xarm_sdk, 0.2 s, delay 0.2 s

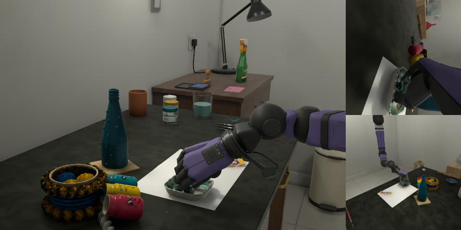R 398 -229 18, 38 -53 -76, 80 60 -2, 15, tips 15 24 122, 15 71 123, 7 36 87, -8 31 78, -18 32 71. Base. Camera 412 545 399, 3 -96 -27, -100 -4 3
arm.set_servo_cartesian([397.5, -228.9, 18.3, -178.6, 40.4, 127.8])
arm.set_gripper_position(136)
arm.move_thumb(15.4, 23.5, 121.8)
arm.move_index(15.2, 71.1, 122.9)
arm.move_middle(6.6, 35.9, 87.2)
arm.move_ring(-8.4, 31.2, 78.1)
arm.move_little(-18.3, 32.2, 70.6)
base.move(0.0, 0.0, 0.0)

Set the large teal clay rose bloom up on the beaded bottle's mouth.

arm.set_servo_cartesian([397.7, -229.2, 15.3, -178.6, 40.5, 127.8])
arm.set_gripper_position(135)
arm.move_thumb(15.3, 23.7, 121.8)
arm.move_index(14.9, 71.1, 122.9)
arm.move_middle(6.6, 35.8, 87.2)
arm.move_ring(-8.5, 31.3, 78.7)
arm.move_little(-17.7, 32.5, 70.9)
base.move(0.1, 0.2, 0.0)
